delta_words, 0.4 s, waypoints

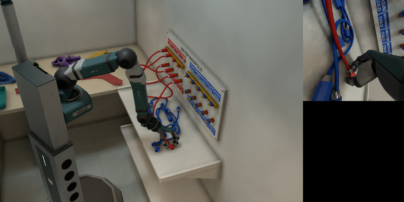R 103 1249 1277, 24 88 -41, 91 -5 42, 28, tips 16 25 124, 21 69 126, 4 69 125. Base. Camera 2046, 0 59 81, 100 0 0

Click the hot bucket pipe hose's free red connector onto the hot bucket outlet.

R right 0 close 25t499512500i500488500m500488500 B500500500
